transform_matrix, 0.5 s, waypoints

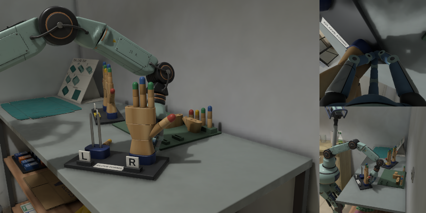R 509 -184 38, -39 -24 -89, 83 -52 -22, 0, tips 0 -1 144, 6 6 148, -4 8 147. Base. Camera 24 -882 372, 59 78 -22, 79 -61 -3
matrix: 0.405 0.826 -0.392 0.509 0.821 -0.517 -0.242 -0.184 -0.403 -0.224 -0.887 0.038; gripper: 0.000; thumb: 0.000 -0.001 0.144; index: 0.006 0.006 0.148; middle: -0.004 0.008 0.147
base: 0.000 0.000 0.000

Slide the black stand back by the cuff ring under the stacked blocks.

matrix: 0.492 0.763 -0.420 0.485 0.770 -0.606 -0.200 -0.206 -0.408 -0.225 -0.885 0.037; gripper: 0.043; thumb: 0.000 0.023 0.128; index: -0.029 -0.017 0.114; middle: 0.028 -0.016 0.114
base: 0.000 0.000 0.001
